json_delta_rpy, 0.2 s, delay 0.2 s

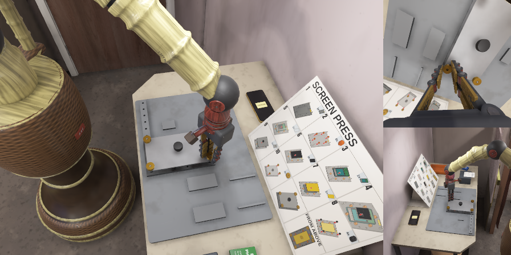R 691 -32 63, -1 0 -100, -79 61 0, 23. Base. Camera 716 -440 779, -12 56 -82, 97 24 2

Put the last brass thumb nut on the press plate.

{"arm": {"position": {"x": -0.3, "y": 0.0, "z": -0.1}, "rotation": {"roll": -0.1, "pitch": -0.2, "yaw": -22.1}, "grip": 0.12}}
